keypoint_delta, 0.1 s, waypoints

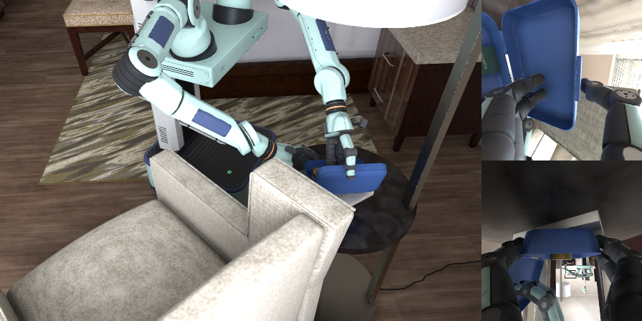R 230 911 930, 81 59 3, 1 -6 100, 121, tips 0 -75 177, 15 66 179, -15 72 178. L 290 801 822, 10 64 -76, 8 -77 -64, 58, tips 0 41 176, 15 -39 178, -15 -39 178. Camera 1558, 0 67 74, 100 1 0

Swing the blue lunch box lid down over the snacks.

R500500499501498517498502486t500534501i500475499m500469500 L505486521492538521494515531i500500500m500500500
